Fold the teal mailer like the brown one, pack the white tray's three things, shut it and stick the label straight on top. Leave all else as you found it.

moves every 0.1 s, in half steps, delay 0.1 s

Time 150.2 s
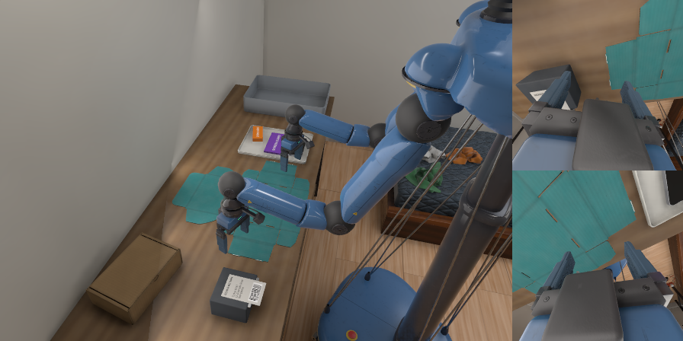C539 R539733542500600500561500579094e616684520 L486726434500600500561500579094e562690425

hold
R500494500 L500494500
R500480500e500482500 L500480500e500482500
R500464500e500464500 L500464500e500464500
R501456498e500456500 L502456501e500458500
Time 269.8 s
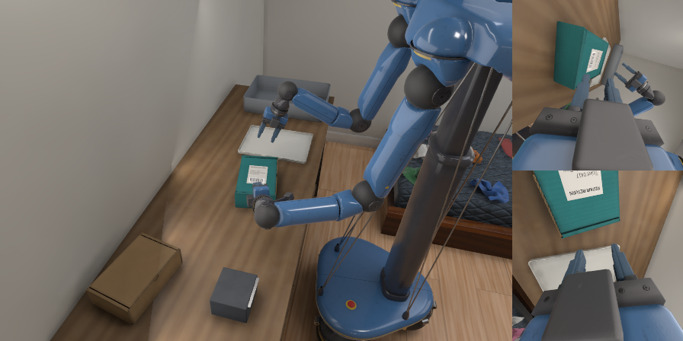C539 R513715563466594503406466507050e606691560 L504716485489538592496407537030e588691449

hold
hold
hold
hold
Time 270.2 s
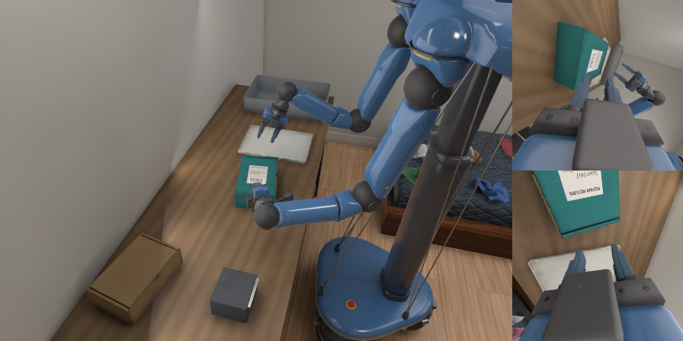C539 R513715562466594503406466507050e606691560 L504717484489538592496407537030e588691449

hold
hold
hold
hold
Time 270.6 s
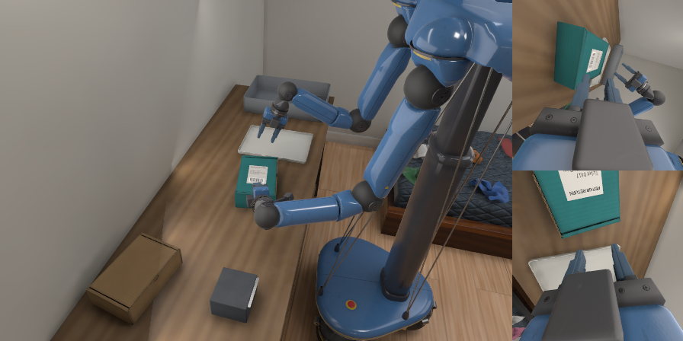C539 R513715562466594503406466507050e606691560 L504716485489538592496407537030e588691449

hold
hold
hold
hold
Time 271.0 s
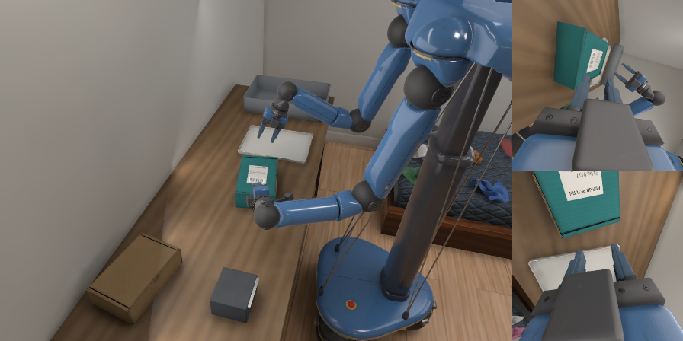C539 R513715562466594503406466507050e606691560 L504716485489538592496407537030e588691449

done
